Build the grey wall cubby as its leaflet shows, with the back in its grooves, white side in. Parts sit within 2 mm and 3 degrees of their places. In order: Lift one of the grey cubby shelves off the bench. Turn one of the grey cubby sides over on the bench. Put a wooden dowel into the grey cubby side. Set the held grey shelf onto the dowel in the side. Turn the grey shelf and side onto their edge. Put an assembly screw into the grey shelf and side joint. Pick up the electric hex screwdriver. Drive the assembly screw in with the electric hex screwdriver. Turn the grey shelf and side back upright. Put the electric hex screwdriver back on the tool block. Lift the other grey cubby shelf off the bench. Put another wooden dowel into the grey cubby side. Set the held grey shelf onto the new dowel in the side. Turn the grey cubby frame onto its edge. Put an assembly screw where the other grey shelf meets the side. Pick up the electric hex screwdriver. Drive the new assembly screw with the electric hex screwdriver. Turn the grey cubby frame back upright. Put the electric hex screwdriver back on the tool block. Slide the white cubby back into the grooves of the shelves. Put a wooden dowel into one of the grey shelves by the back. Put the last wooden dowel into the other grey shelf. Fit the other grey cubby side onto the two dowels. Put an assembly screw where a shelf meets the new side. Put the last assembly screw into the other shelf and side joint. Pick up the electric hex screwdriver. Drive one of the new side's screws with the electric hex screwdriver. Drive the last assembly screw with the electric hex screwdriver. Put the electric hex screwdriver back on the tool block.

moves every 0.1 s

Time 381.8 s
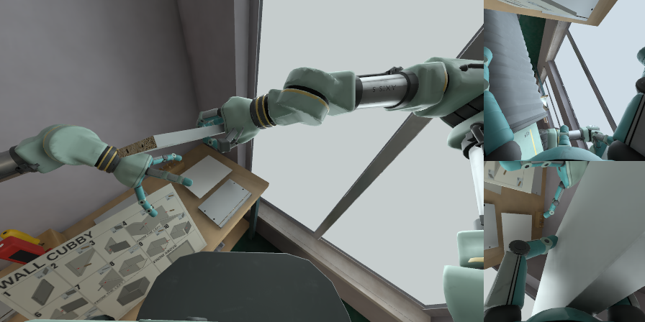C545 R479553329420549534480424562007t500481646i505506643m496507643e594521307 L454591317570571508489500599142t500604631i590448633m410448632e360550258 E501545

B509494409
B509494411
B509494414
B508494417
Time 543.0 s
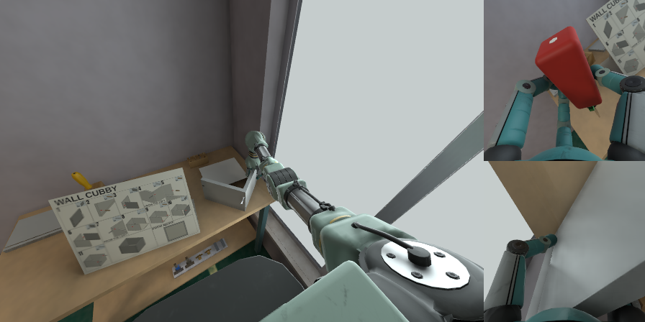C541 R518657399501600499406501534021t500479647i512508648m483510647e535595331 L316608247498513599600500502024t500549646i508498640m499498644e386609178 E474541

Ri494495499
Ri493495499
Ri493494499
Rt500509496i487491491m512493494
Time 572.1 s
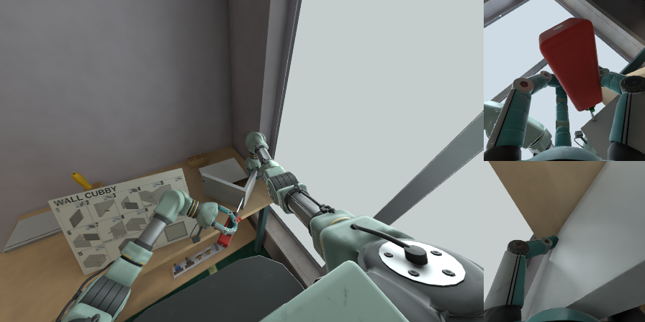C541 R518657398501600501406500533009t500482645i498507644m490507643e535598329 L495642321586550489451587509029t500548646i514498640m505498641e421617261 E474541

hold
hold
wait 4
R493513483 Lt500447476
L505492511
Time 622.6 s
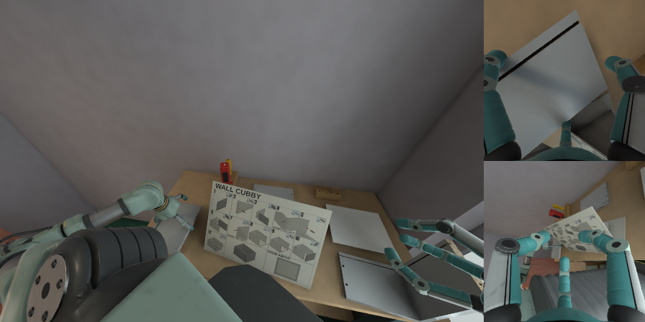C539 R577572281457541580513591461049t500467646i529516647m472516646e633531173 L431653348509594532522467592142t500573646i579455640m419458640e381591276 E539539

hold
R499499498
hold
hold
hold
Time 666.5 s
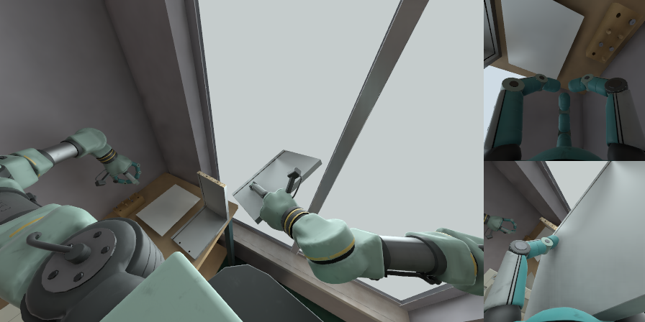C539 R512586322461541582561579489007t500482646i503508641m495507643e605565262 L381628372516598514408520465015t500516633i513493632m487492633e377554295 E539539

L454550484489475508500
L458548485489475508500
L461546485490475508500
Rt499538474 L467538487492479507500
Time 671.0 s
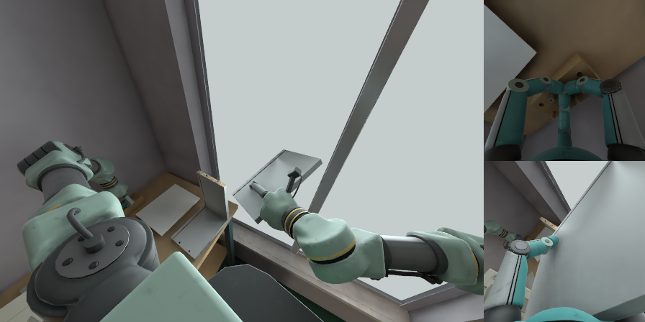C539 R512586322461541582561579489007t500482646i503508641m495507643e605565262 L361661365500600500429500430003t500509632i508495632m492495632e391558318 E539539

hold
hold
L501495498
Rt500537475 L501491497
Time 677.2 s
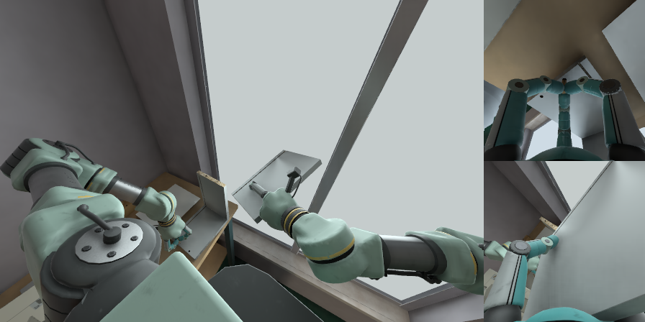C539 R512586322461541582561579489007t500482646i503508641m494507643e604565262 L436665324500600499430501571003t500509632i508495632m492495632e389554316 E539539

L500504498
L500503498
hold
hold
hold
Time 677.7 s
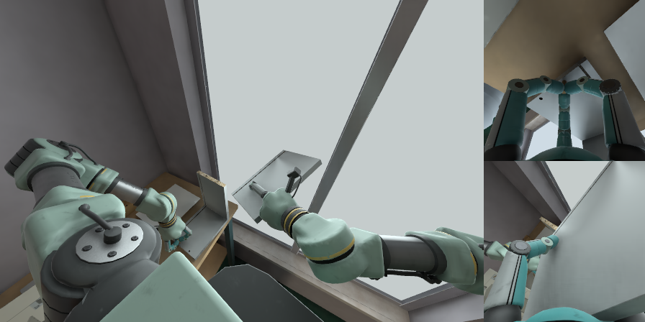C539 R512586322461541582561579489007t500482646i503508641m494507643e604565262 L435666324500600498430501571003t500509632i508495632m492495632e389554317 E539539

L500502498t500488490i483510484m518510483
L500504498t500479482i474515471m526515469
L500507498t500476477i471517463m529517461
L500510498
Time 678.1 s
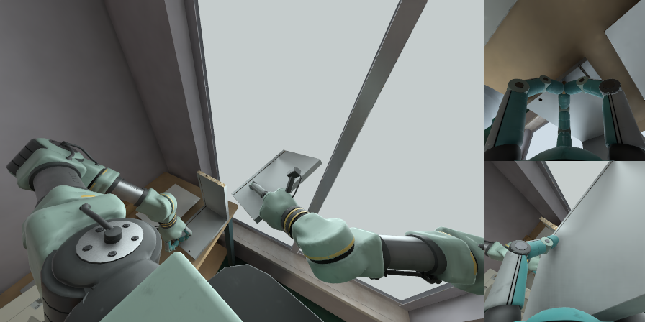C539 R512586322461541582561579489007t500482646i503508641m494507643e604565262 L435667324500600499430501571002t500508632i509495631m492495631e390555317 E539539

L500510498m530517461
L500509498
L500505498
Ri466474442 L500501498
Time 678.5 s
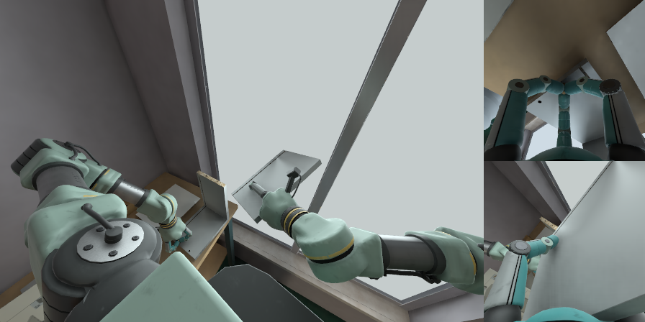C539 R512586323461541582561579489007t500482646i503508641m494507643e604565263 L435668325500600499430501571003t500508631i509495631m492495631e390555318 E539539

L500498498
L500496498t500476476i470517462m530517462
hold
hold
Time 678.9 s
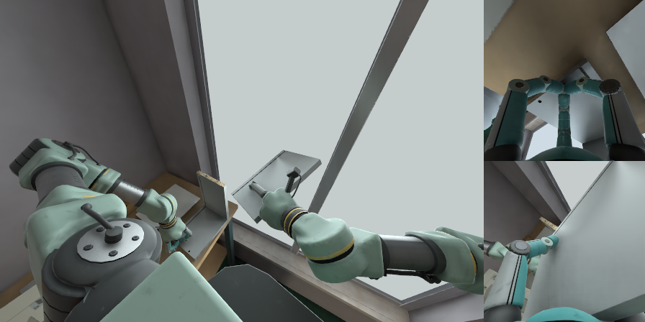C539 R512586322461541582561579489007t500482646i503508641m494507643e604565262 L435668324500600498430501571002t500508632i508495632m492495632e390555317 E539539

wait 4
Lt500481482i475515472m525515472
Lt500493494i490506492m510506492
Lt500501500i500500501m500500501
Lt500502500i502499500m498499500
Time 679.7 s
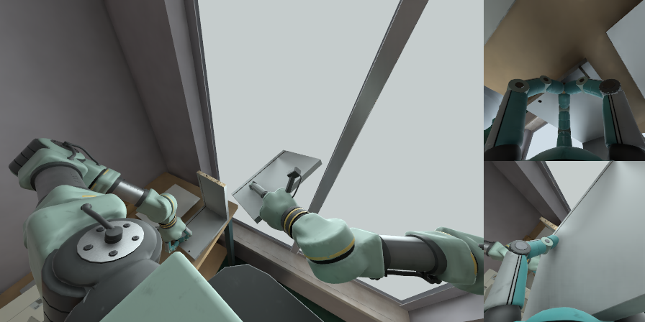C539 R512586322461541582561579489007t500482646i503508641m494507643e604565262 L435667324500600498430501571003t500509632i508495632m492495632e390555317 E539539

Lt500504500i503498500m497498500
Lt500504500i504498499m497498499
Lt500507500i505497500m495497500
Ri466474441 Lm496498500
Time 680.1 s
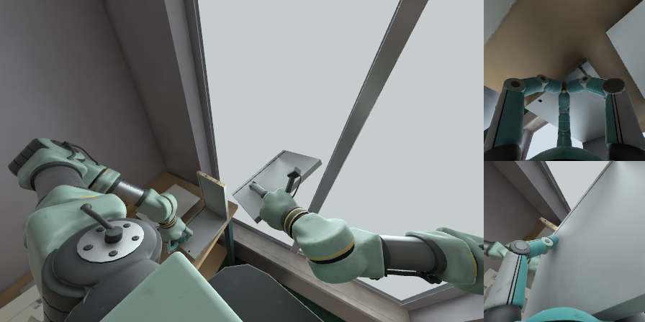C539 R512586322461541582561579489007t500482646i503508641m494506643e604565262 L435667324500600498430501571012t500514632i512493632m488493632e390555318 E539539

Lt500503500
Rm538475451
hold
hold
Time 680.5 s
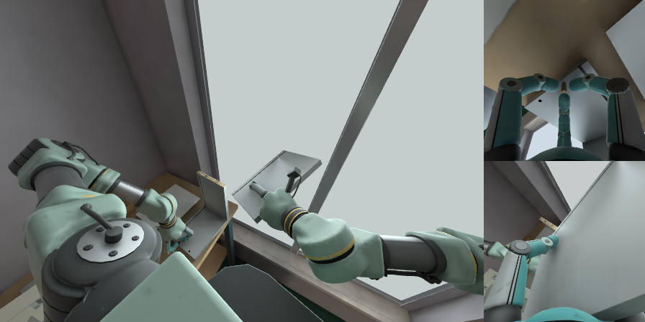C539 R512586322461541582561579489007t500482646i503508641m494506643e604565262 L435667324500600498430501571018t500517632i515491632m485491632e390555317 E539539

Rt500537475 L501494499
L500488499
L499476502501501500500
L498465505502502501500
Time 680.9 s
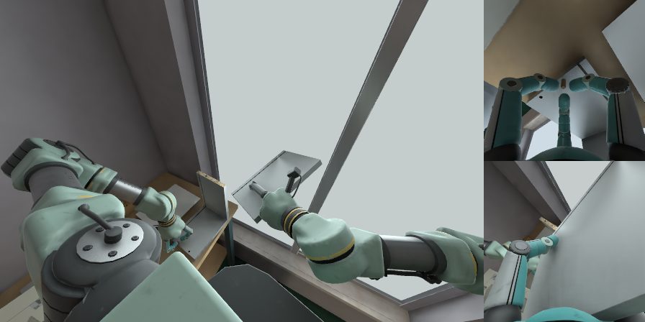C539 R512586322461541582561579489007t500482646i503507641m494506643e604565262 L435664325500600499430501571018t500517632i515491632m485491632e389554316 E539539

L495454513505505501500e480483471
L493447520507508502500e479483467
L490442527509511502500
L490440531509513503500
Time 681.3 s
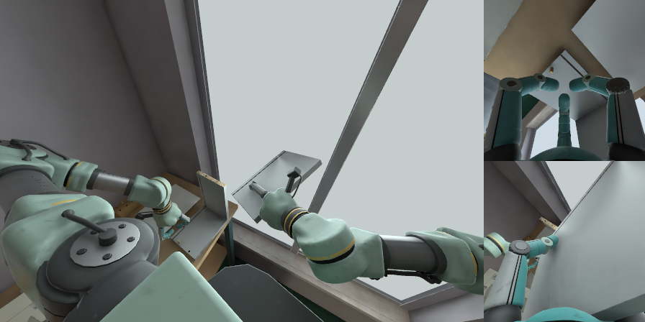C539 R512586322461541582561579489007t500482646i503507641m494506643e604565262 L433648331499600506436495577018t500517632i515491632m485491632e383548307 E539539

L489439533510515503500
L490439534510516504500
L491438534509516504500e490489478
L492438534509517504500
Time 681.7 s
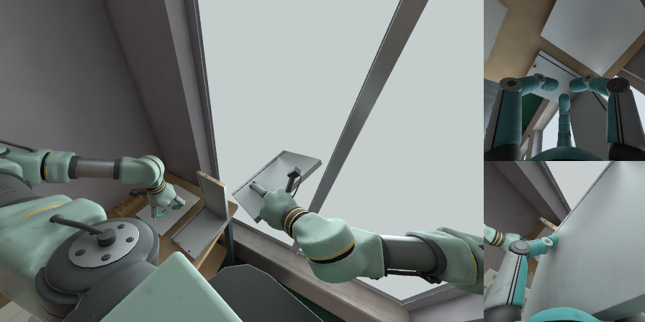C539 R512586322461541582561579489007t500482646i503507641m494506643e604565262 L430630342497599516450485585018t500517632i515491632m485491632e379543298 E539539

L492437533508517503500
L492436532508517503500
L492437530507516502500e497493490
L492440527506515502500e499496495
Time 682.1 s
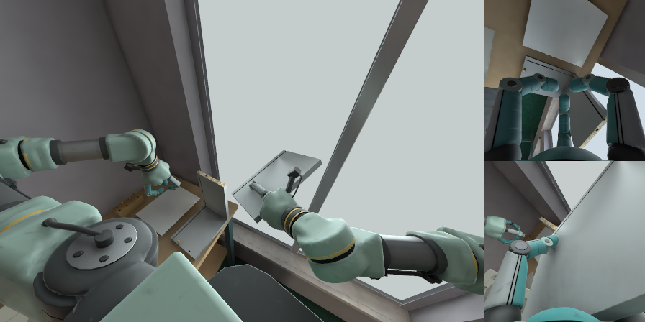C539 R512586322461541582561579489007t500482646i503507641m494506643e604565262 L428614351497597523464477590018t500517632i515491632m485491632e377540293 E539539

L494450522504512501500
L495461516503509501500
L497476509
hold
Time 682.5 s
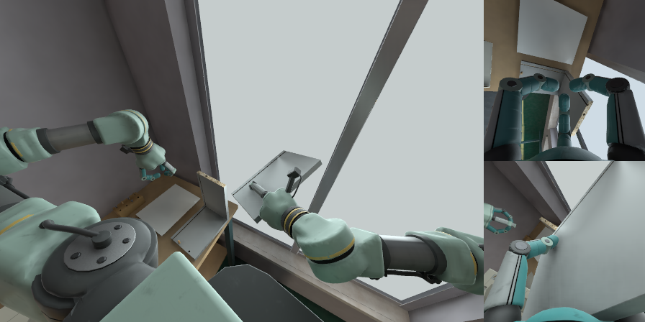C539 R512586322461541582561579489007t500482646i503507641m494506643e604565262 L426601358499596527475474593018t500517632i515491632m485491632e377540292 E539539

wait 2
Ri467473441
L500498498
hold
Rt500541469i467475457 B500500504
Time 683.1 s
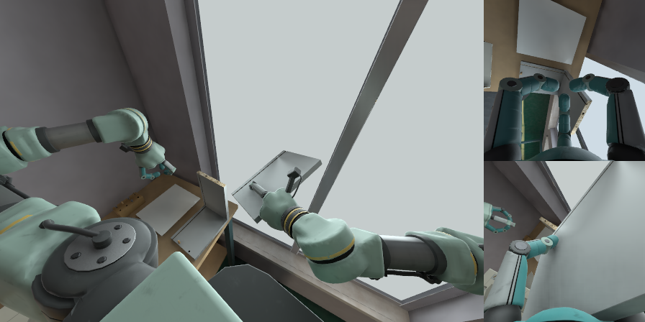C539 R512586322461541582561579489007t500482646i503507641m494506643e604565262 L426600358499596527475474593018t500517632i515491632m485491632e377539292 E539539

B499501511
Rt500539472i466475452 B497502521
B496503529
B495503538
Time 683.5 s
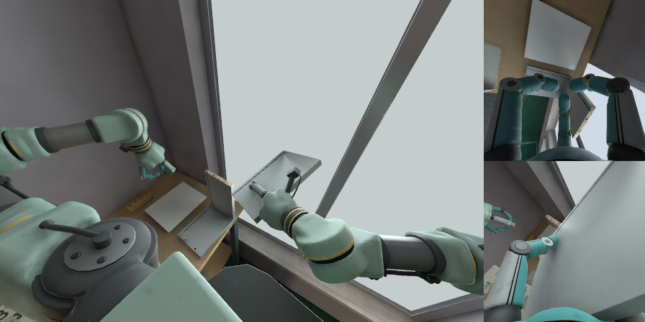C539 R512586322461541582560579489007t500482646i503508641m494507643e603565262 L426600358499596527475474593018t500517632i515491632m485491632e376539292 E539539

B495504546
B494504554
Ri466474451 B493505561
B491505568
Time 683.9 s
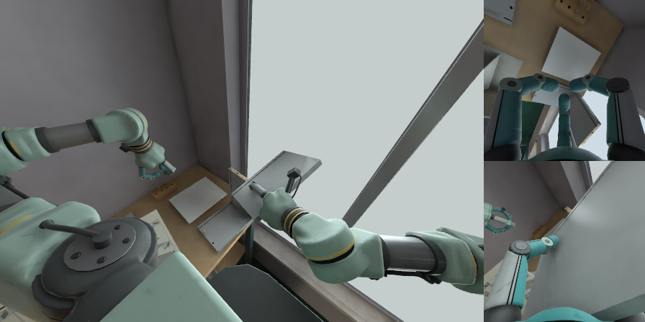C539 R512586322461541582561579489007t500482646i503508641m494507643e605565259 L426600358499596527475474593018t500517632i515491632m485491632e379539295 E539539

B491506573
B490506578
Rt500538473 B490507583
B489507587
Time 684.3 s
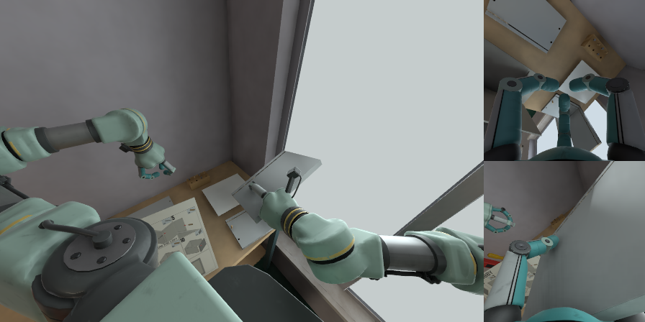C539 R512586322461541582561579489007t500482646i503508641m494507643e606565259 L426600358499596527475474593018t500517632i515491632m485491632e380539296 E539539

B489507589
B489507590
B489507591
B489507591
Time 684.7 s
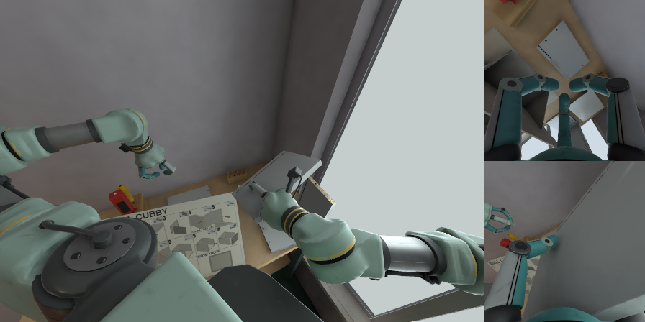C539 R512586322461541582561579489007t500482646i503508641m494507643e604565262 L426600358499596527475474593018t500517632i515491632m485491632e377539292 E539539

B488507591
B489507589
B489507586
B490507582
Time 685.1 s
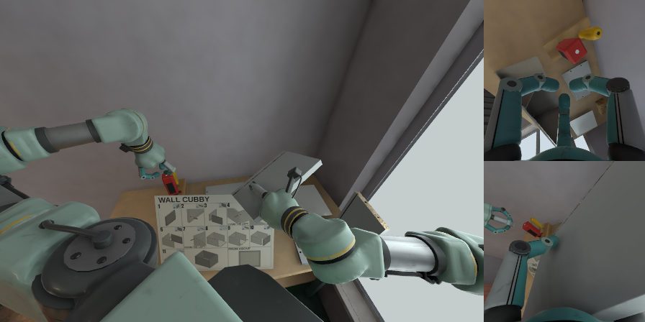C539 R512586322461541582561579489007t500482646i503508641m494507643e606565259 L426600358499596527475474593018t500517632i515491632m485491632e380539296 E539539

Ri466475450 B490507578
B492506572
B492505566
B493504560
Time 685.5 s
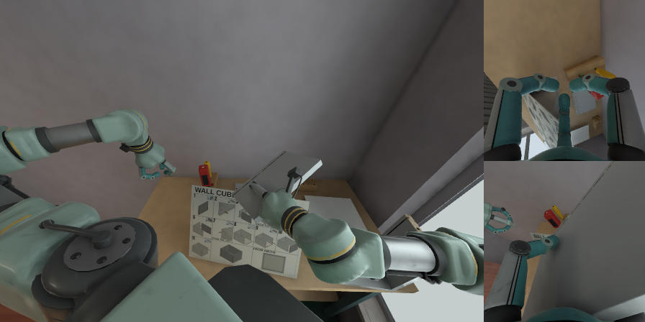C539 R512586322461541582561579489007t500482646i503508641m494507643e606565260 L427600358499596527475474593018t500517632i515491632m485491632e379539295 E539539

B493504553
B495504545
B496503536
B497503528
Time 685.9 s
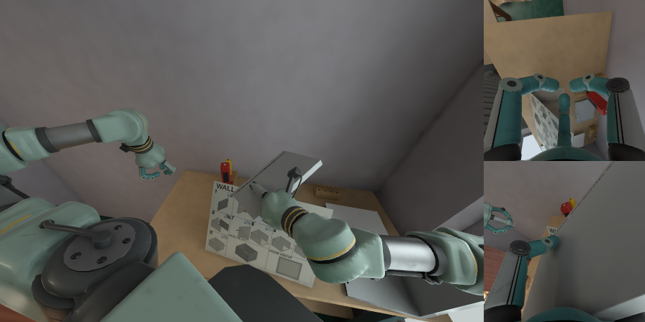C539 R512586322461541582561579489007t500482646i503508641m494507643e605565261 L427600358499596527475473593018t500517632i515491632m485491632e378539294 E539539

B497502519
B499501511
hold
hold
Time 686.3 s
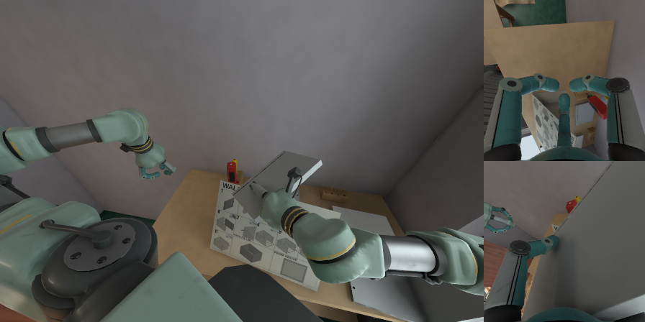C539 R513586322461541582561579489007t500482646i503508641m494507643e605565262 L427600358499596527475473593018t500517632i515491632m485491632e377539293 E539539

hold
hold
hold
R500498498
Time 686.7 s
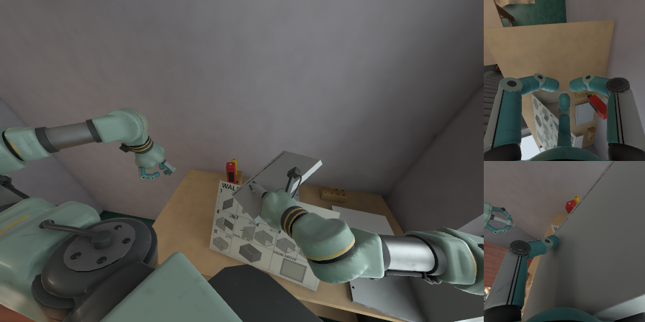C539 R512586322461541582561579489007t500482646i503508641m494507643e604565262 L426600358499596527475474593018t500517632i515491632m485491632e377539292 E539539

R504497498500502503500
R511496498499505507500
R522494498496509514500
R534492498494513519500
